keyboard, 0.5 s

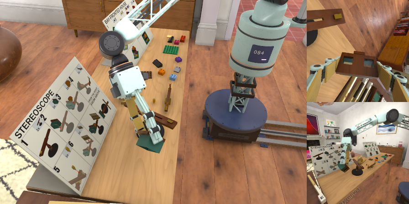R -1 661 565, 40 73 -56, 37 -68 -63, 109. Camera 822, 1 66 75, 100 -2 0

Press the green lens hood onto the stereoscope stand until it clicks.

> d19 r17 w31 k12 q28 j17 x11
